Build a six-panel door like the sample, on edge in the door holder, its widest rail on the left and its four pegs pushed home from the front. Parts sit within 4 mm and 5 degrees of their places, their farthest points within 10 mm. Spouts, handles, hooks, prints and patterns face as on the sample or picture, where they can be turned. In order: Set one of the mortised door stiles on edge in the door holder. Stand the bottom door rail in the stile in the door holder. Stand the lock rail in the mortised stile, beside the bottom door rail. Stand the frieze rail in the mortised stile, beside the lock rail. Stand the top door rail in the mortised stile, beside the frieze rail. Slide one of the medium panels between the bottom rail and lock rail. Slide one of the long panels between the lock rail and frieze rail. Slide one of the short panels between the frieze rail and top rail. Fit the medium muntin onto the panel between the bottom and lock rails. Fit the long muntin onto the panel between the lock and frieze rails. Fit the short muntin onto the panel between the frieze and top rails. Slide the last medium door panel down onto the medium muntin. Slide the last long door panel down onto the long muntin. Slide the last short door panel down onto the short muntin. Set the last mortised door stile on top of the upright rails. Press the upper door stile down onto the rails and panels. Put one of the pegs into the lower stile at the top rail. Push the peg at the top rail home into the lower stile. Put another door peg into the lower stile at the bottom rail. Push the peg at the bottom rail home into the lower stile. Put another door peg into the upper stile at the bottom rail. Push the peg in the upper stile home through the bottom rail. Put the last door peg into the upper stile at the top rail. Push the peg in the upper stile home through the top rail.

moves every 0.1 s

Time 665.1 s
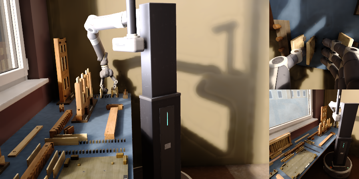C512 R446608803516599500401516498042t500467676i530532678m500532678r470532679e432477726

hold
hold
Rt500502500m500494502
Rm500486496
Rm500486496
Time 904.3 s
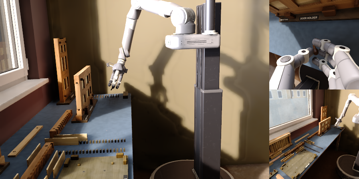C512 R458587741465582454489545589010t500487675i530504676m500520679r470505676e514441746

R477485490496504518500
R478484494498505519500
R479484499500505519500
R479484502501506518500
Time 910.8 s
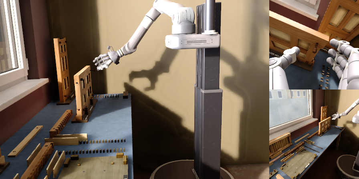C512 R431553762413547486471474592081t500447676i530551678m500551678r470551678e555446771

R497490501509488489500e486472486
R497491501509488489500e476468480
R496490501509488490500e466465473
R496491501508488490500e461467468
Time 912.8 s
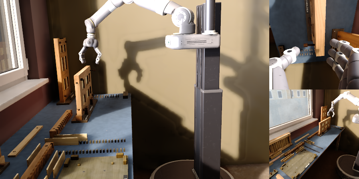C512 R416544762492600495400493505081t500447676i530551678m500551678r470551678e499433718

R494502499505492494500
R496502500504495496500
hold
hold
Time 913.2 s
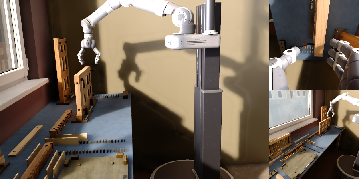C512 R415544762498600500400498498081t500447676i530551678m500551678r470551678e495438715

hold
R502505500500500500500t500499500i500501500
R503512500
R503518500
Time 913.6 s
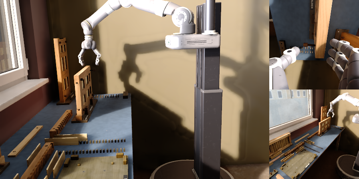C512 R415548762498600500400498498081t500447676i530551678m500551678r470551678e495439716

R502520501
R501521500
R500521500
R500517500
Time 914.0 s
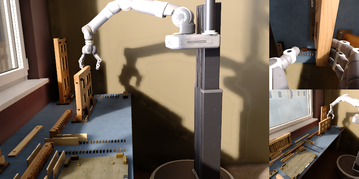C512 R416557762498600500400498498081t500447676i530551678m500551678r470551678e494444717

R500513500
R500506500
hold
hold
R499500499t500504500i500496500m500496500r500496500
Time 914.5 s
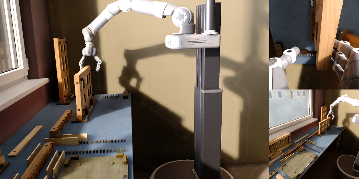C512 R416559762498600500400498498081t500447676i530551678m500551678r470551678e493446717

R498500500t500512500i500488500m500488500r500488500
R498500500t500512500i500488500r500488500
R498500500t500512500i500488500m500488500r500488500
R497500500t500503500i500500499m500500499r500499500
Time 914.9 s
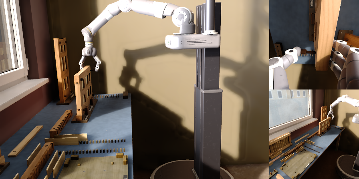C512 R415559762498600500400498498068t500452676i530543678m500543679r470543678e493447717

R497500500t500511498i500498499m500497499r500497499
R498499500t500520496i500494499m500494498r500493498
R498499500t500526494i500489499m500489498r500488498
R497499500i500488498m500488498r500487498
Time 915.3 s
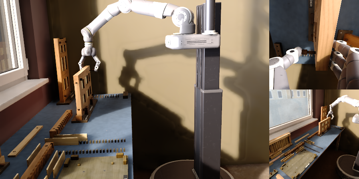C512 R414560762498600500400498498062t500457675i530542678m500542678r470543678e493448717

R497499500t500524495i500485498m500485498r500484498
R497499500t500522495i500484497m500484497r500483497
R498499500t500520495i500485497m500484497r500484497
R498499500t500520494i500485497m500485497r500485497
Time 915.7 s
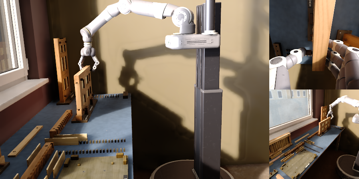C512 R413560762498600500400498498042t500468674i530533677m500533677r470533677e492449717

R498498500t500519495i500487498m500487498r500486498
Rt500519495i500488498m500488498
Rt500520494m500488498
Rr500488497
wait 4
R501498500
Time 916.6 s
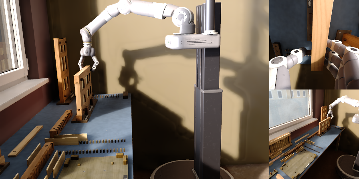C512 R412559762498600500400498498039t500468675i530531677m500530678r470531678e492450717

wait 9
Rt500510498i500494499m500494499r500494499
Rt500501500i500499500m500499500r500499500
Rt500499500i500501500m500501500r500502500
Rt500498500i500503500m500503500r500503500
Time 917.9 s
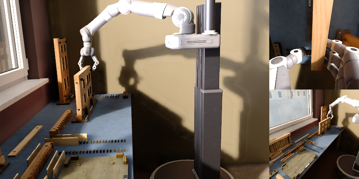C512 R412559762498600500400498498043t500466675i530532678m500532678r470532678e492450717

Rt500497500i500504500m500504500r500504500
Rt500494500i500506500m500507500r500506500
Rt500494500
hold
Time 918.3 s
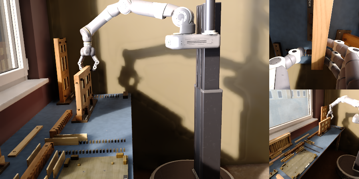C512 R412559762498600500400498498054t500461675i530538678m500538678r470538678e492449717

Ri500502500
hold
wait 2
R500495500
R500488500
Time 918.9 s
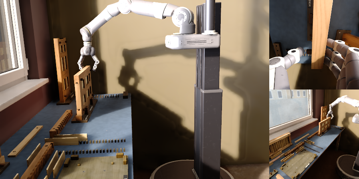C512 R412557762498600500400498498056t500460675i530539678m500539678r470539678e492449717

R500479500
R501472500
R500472500
R500478500500500499500
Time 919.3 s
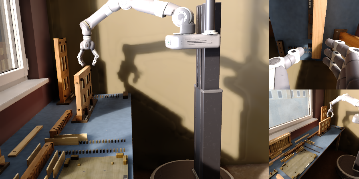C512 R412546762497600500400497498056t500460675i530539678m500539678r470539678e494443716

R500487500
R500495500
hold
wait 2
R500499500
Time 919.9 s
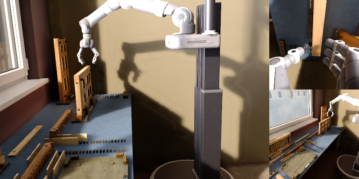C512 R412544762498600500400498498056t500460675i530539678m500539678r470539678e494441716

R500495500t500491500i500509500m500508500r500509500
R501487500t500485500i500514500m500514500r500514500
R507477500r500513500
R516468499
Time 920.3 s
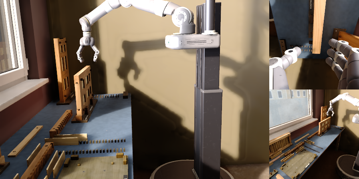C512 R414539762498600500400498498078t500449675i530550678m500550678r470550678e496437715

R526466499t500496500
R534471499
R532479500
R523487500
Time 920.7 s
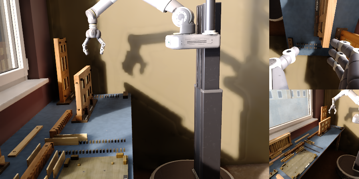C512 R427526762497600500400497498084t500445675i530552678m500553678r470553678e505419712

R513493500
hold
hold
hold
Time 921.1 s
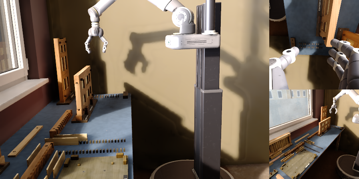C512 R430524762498600500400498498084t500445675i530552678m500553678r470553678e507416712

hold
R500500499
R500501499
hold
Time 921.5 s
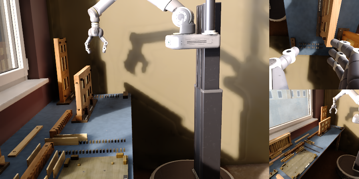C512 R430524762498600500400498498084t500445675i530552678m500553678r470553678e507417712

hold
hold
hold
hold
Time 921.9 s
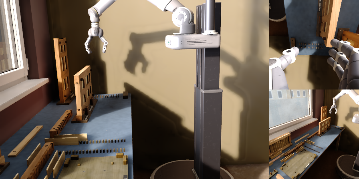C512 R430524762498600500400498498084t500445675i530552678m500553678r470553678e507417712

hold
hold
hold
hold
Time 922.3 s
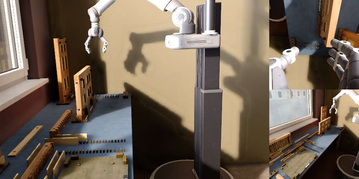C512 R430524762498600500400498498084t500445675i530552678m500553678r470553678e507417712

done
